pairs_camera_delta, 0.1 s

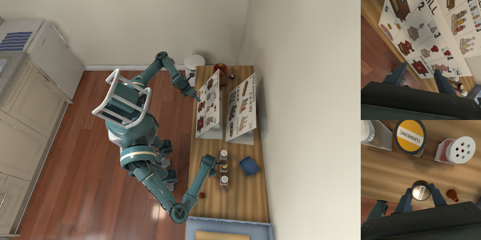R 176 318 1276, 10 48 87, 35 80 -49, 45. L 95 -145 1317, 52 41 75, 53 53 -66, 70. Base. Camera 2192, -10 -48 -87

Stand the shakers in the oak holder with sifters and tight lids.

R: position x=+1 y=-23 z=-12 rotation rx=-2.5 ry=-11.8 rz=-20.5 grip=-10 | L: position x=+0 y=+0 z=+0 | base forward=+0 left=+0 turn_left=+0.0
